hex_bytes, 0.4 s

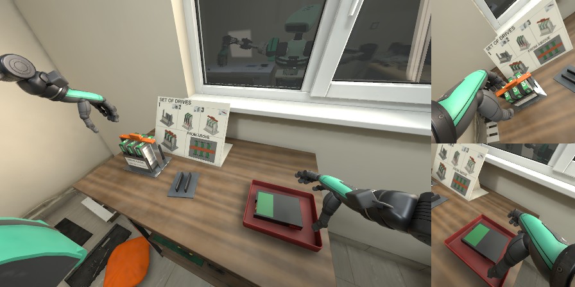R 231 391 228, -39 91 14, 11 -10 99, 96, tips 15 -21 118, 21 126 110, 4 116 120, -13 116 117, -27 92 108. L -404 224 448, 1 100 0, -32 1 -95, 60, tips 15 -9 124, 21 -84 125, 4 -85 125, -13 -85 122, -28 -87 109. Base. Head 22 28. Camera 512, -4 60 80, 100 6 0

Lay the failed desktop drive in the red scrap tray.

90B7A062D8855CD8290098008008007FD7B88338008008008008008007F98CA77B8008008008008008005F2800800800800800800800800800800800800800800800800800800800800
